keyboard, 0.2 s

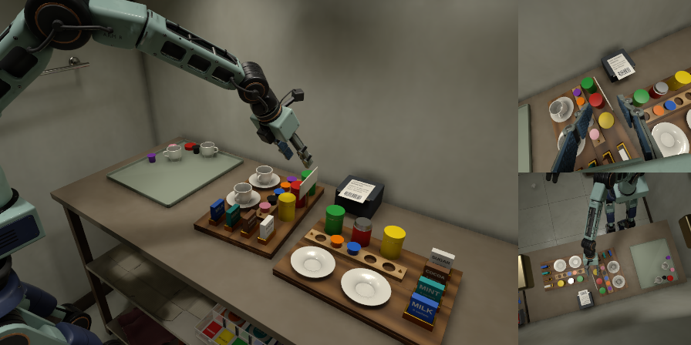R 98 418 841, 42 82 39, 69 0 -73, 58. Base. Camera 1424, -1 49 87, 100 1 0

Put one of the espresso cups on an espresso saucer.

B 0 16 0.1
